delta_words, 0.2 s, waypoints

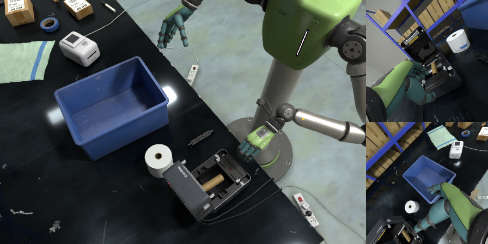R -58 744 781, -6 64 -76, -80 43 42, 96, tips 15 -12 123, 21 106 124, 4 106 125, -13 107 122, -28 104 102. L 221 1091 527, -31 92 -23, 73 39 57, 54, tips 15 -13 124, 21 -81 125, 4 -81 126, -12 -82 122, -27 -84 109. Camera 1225, -2 85 52, 100 3 0

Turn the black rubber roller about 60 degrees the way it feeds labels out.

R right 5 down 11 near 10 tipaway 1 ccw 4 tipleft 3 close 5t500508501i500492501m500491500r500491500l500494503 L left 5 down 14 near 5 tipnear 1 tipleft 1t500501500i500500500m500500499r500500500
